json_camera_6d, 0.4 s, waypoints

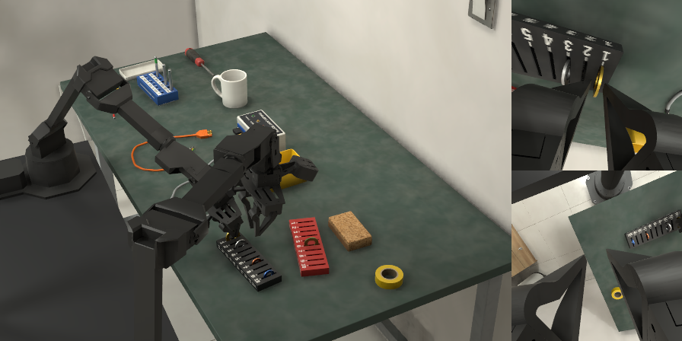R 3 110 1671, -4 85 53, -35 -51 79, 26. L -53 144 2026, 34 66 67, -51 -46 72, 16. Camera 1292, -4 -83 -56
{"right": {"position": [0.003, 0.110, 1.671], "rotation": [-0.936, 0.150, -0.317, -0.348, -0.512, 0.785], "gripper": 0.026}, "left": {"position": [-0.053, 0.144, 2.026], "rotation": [-0.789, 0.586, -0.183, -0.511, -0.463, 0.724], "gripper": 0.016}}

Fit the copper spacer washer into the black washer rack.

{"right": {"position": [0.002, 0.117, 1.720], "rotation": [-0.925, 0.231, -0.302, -0.379, -0.506, 0.775], "gripper": 0.016}, "left": {"position": [-0.058, 0.104, 2.002], "rotation": [-0.785, 0.592, -0.184, -0.514, -0.456, 0.727], "gripper": 0.016}}
